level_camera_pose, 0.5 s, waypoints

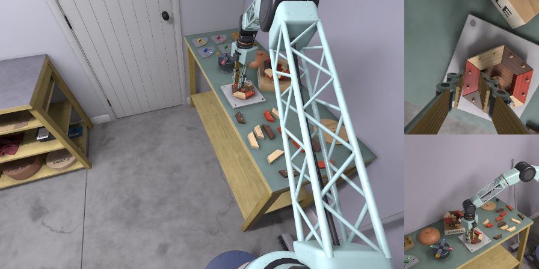R 225 736 992, 0 100 0, 54 0 -84, 29. Base. Camera 795, 0 78 62, 100 0 0
R556684498500600500554500416029 B500500500

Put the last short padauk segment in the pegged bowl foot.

R556684498500600500554500416044
